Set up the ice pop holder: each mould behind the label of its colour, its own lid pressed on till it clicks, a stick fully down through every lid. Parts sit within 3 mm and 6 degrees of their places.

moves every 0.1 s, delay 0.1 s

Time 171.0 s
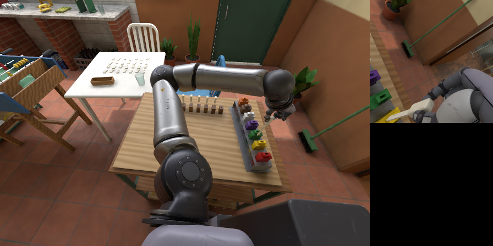C552 R578596324500600502598500519006t514525604i514550605m506538552r492535547e486564338 E415552

R515505453500518500500
R512512463500514500500
R508516474500510500500
R503514486
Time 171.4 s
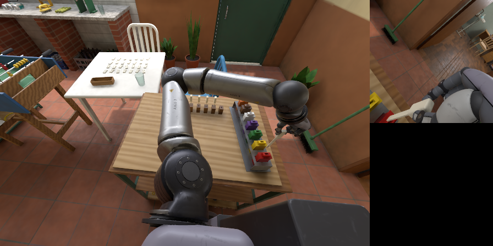C552 R582599312500600502600500502006t514525604i514550605m506538552r492535547e493566340 E415552

hold
hold
hold
hold
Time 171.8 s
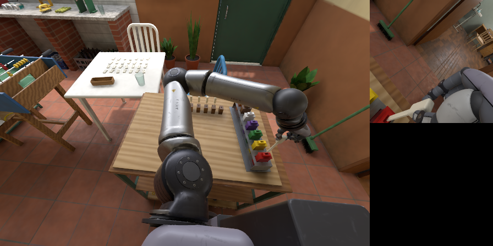C552 R583601311500600502600500499006t514525604i514550605m506538552r492535547e494567340 E415552

R500502499501501500500
R500504498501502499500
R500507498
R500508498
R500510499
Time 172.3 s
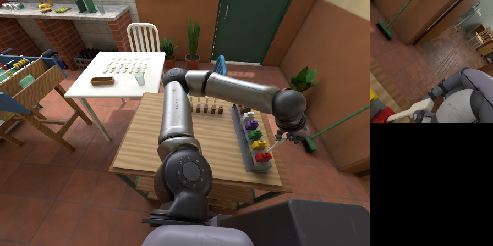C552 R583602310501600503600500498006t514525604i514550605m506538552r492535547e493566340 E415552

R499511499
R499514499
R499517499
R499524499
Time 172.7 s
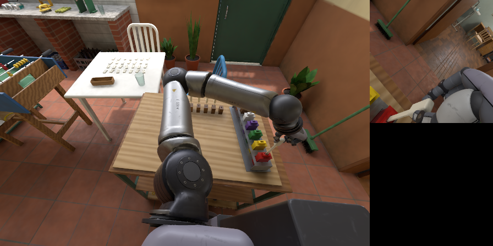C552 R583606310501600503600499498006t514525604i514550605m506538552r492535547e493566340 E415552

R499530500
R499534500
R498534500
R498529499
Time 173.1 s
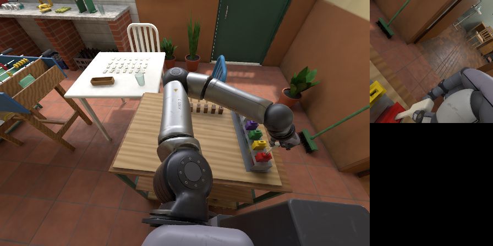C552 R583616311501600503600499498006t514525604i514550605m506538552r492535547e493566340 E415552

R499523499
R499516499
R499511499
hold
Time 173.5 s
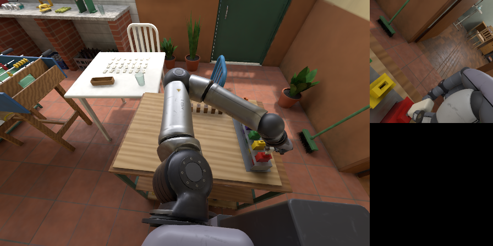C552 R583623311501600503600499498006t514525604i514550605m506538552r492535547e494567340 E415552

R499502499
hold
hold
Rt502513496i501488496r500501500
R499499499t500504499i500496499r500501500
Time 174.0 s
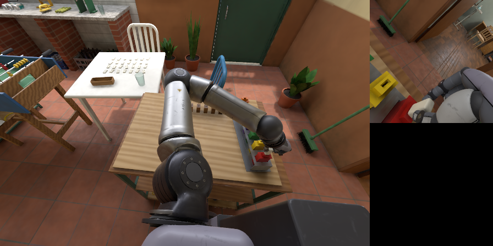C552 R583624311501600503600499498006t514525604i514550605m506538552r492536547e494567340 E415552

Rt500499500i500501500r500499500
R499497499t500498500i500502500r500499500
R499486500t500497500i500503500
R498475503500499500500t500496500i500504500
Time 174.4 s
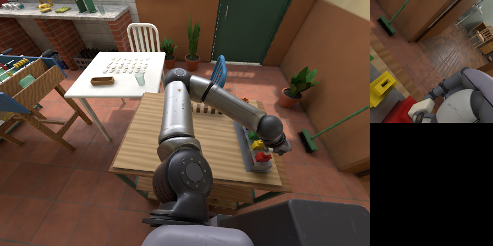C552 R583623310501600503600500498010t513523604i513553606m506538552r492535547e494567340 E415552

R491467516500494500500t500495500i500506500m500499504r500499504e483489497
R483467531500489500500t500498500m500498506
R477474543500482500500m500498506r500499505
R475482547500478500500m500500505r500500505
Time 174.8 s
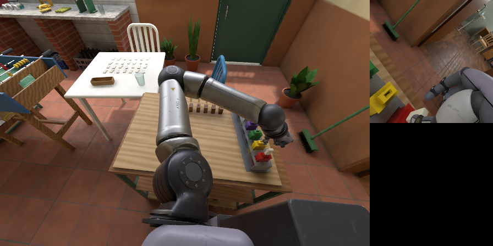C552 R579614318500600503600499507015t513519604i513559606m506536558r492534551e487563338 E415552

R475490547500476500500t499500500m500501504r500500504
R476494546500475500500
R476497546500474500500i499500500
R476498546500474500500
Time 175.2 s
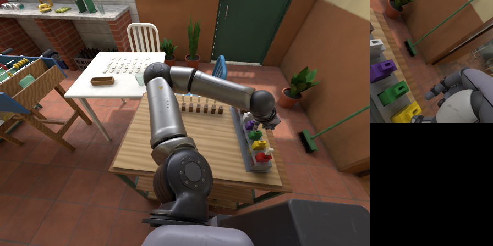C552 R572611333500600502594499533016t512519604i513559606m506536562r492534555e479560336 E415552

R476499547500474500500
R476500547500474500500
R475500547500474500500
R475501546500474500500
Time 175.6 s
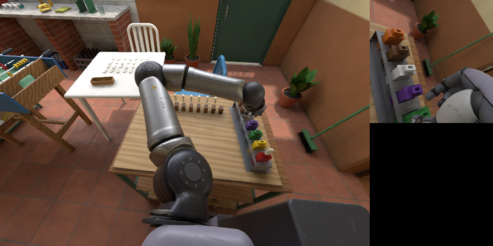C552 R565611348499600502582500558016t512519604i512560606m506536562r492534555e474558334 E415552

R476501546500474499500
R476501546500474499500
R476501546500474500500
R476502546500474500500
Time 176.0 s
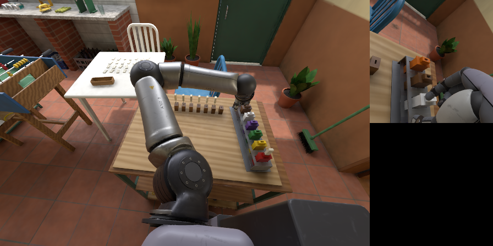C552 R558612362500600501562500578016t512519604i512560606m506536562r492534555e473558333 E415552

R476503546500475500500
R476504546500475499500
R476506546500475499500
R476508546501475500500
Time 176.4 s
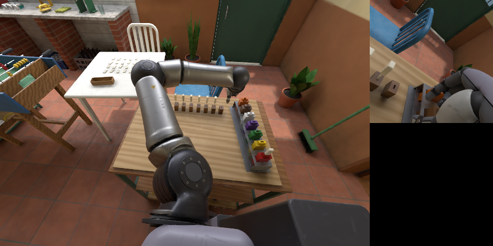C552 R551613377500600500539500592016t512519604i512560606m506536562r492534555e474558334 E415552

R476512546501477500500
R477516544501480500500
R482520534501485500500
R487522523501489500500
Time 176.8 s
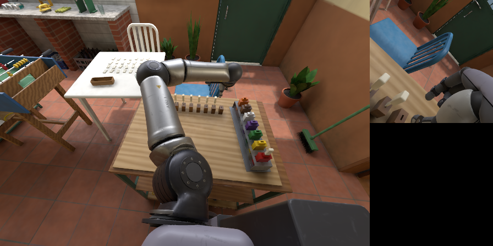C552 R544618391500600500517500598016t512519604i512560606m506536562r492534555e477559335 E415552

R493517512
R496510505
R498504501500499500500
hold
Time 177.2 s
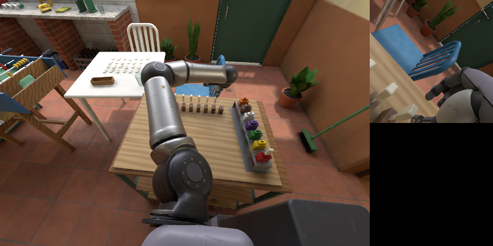C552 R542623394500600501512499599016t512519604i512560606m506536562r492534555e479560336 E415552

hold
hold
R500508498
R500516498
R500521498
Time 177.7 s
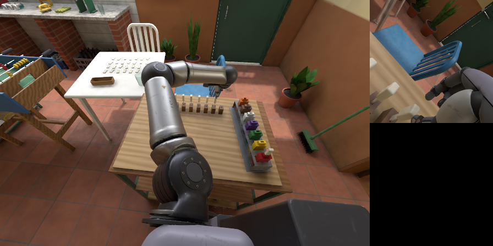C552 R542625394500600500512500599016t512519604i512560606m506536562r492534555e480560336 E415552

R499520499t500504500i500494500
R499514499t500505500
R499509499i500493500
R500504499t500504500i501493500
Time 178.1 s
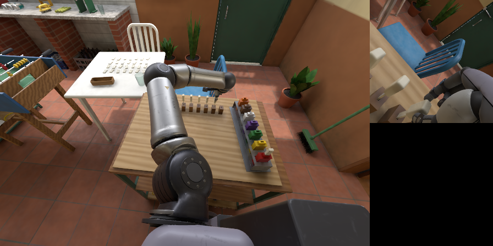C552 R542630394500600500512500599009t512523604i513554606m506536562r492534555e481561337 E415552

R500502499t500504500i501494500
Rt501502499i501495498
Rt501509497i502490496m500500499r500500499
Rt502515495i503485494m500500497r500500497
